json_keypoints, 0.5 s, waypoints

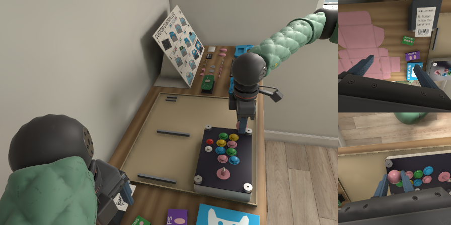R 652 -93 903, 0 0 -100, -41 91 0, 33. L 742 394 1044, 0 0 -100, 0 -100 0, 110. Base. Camera 514 461 1447, 46 -61 -65, -84 -52 -11
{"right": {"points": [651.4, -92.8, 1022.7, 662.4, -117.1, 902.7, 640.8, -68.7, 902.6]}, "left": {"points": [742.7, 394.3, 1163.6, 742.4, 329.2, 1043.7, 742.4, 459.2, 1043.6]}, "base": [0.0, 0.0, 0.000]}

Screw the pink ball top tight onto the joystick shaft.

{"right": {"points": [646.5, 9.8, 1042.7, 663.5, -3.9, 922.7, 629.8, 23.8, 922.7]}, "left": {"points": [741.6, 393.4, 1163.1, 741.6, 328.5, 1043.1, 741.5, 458.5, 1043.2]}, "base": [0.4, 0.1, 0.000]}
